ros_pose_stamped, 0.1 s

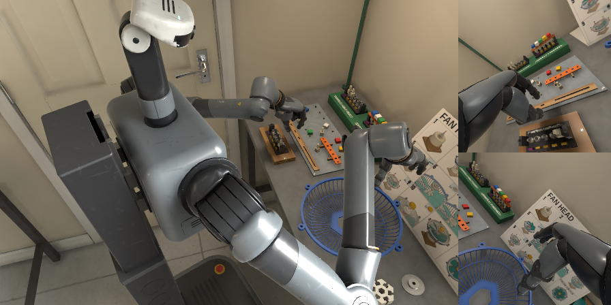R 559 -233 194, 0 0 -100, 100 0 0, 96, tips 17 -13 122, 29 106 123, 6 107 125, -18 107 121. L 529 143 102, 5 -1 -100, -100 7 -5, 10, tips 17 -28 124, 25 -65 125, 6 -44 75, -13 -40 67. Base. Camera -68 -530 897, 31 62 -72, 86 -51 -7
right_pose: {position: {x: 0.5594, y: -0.2325, z: 0.1938}, orientation: {x: 0.707, y: 0.707, z: 0.000, w: 0.000}}
right_gripper: {position: 0.0960}
right_thumb: {thumb_x: 0.0168, thumb_y: -0.0127, thumb_z: 0.1219}
right_index: {index_x: 0.0291, index_y: 0.1060, index_z: 0.1235}
right_middle: {middle_x: 0.0056, middle_y: 0.1070, middle_z: 0.1246}
right_ring: {ring_x: -0.0180, ring_y: 0.1068, ring_z: 0.1211}
left_pose: {position: {x: 0.5292, y: 0.1431, z: 0.1017}, orientation: {x: -0.680, y: 0.732, z: -0.024, w: 0.015}}
left_gripper: {position: 0.0099}
left_thumb: {thumb_x: 0.0166, thumb_y: -0.0277, thumb_z: 0.1239}
left_index: {index_x: 0.0251, index_y: -0.0647, index_z: 0.1247}
left_middle: {middle_x: 0.0056, middle_y: -0.0436, middle_z: 0.0748}
left_ring: {ring_x: -0.0131, ring_y: -0.0401, ring_z: 0.0665}
base: {forward: 0.0000, left: 0.0000, turn_left: 0.000}

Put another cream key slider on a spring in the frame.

right_pose: {position: {x: 0.5595, y: -0.2328, z: 0.1935}, orientation: {x: 0.707, y: 0.707, z: 0.000, w: 0.000}}
left_pose: {position: {x: 0.5776, y: 0.1392, z: 0.0955}, orientation: {x: -0.654, y: 0.756, z: -0.028, w: 0.013}}
left_gripper: {position: 0.0095}
left_thumb: {thumb_x: 0.0167, thumb_y: -0.0275, thumb_z: 0.1232}
left_index: {index_x: 0.0251, index_y: -0.0651, index_z: 0.1247}
left_middle: {middle_x: 0.0056, middle_y: -0.0437, middle_z: 0.0744}
left_ring: {ring_x: -0.0132, ring_y: -0.0401, ring_z: 0.0666}
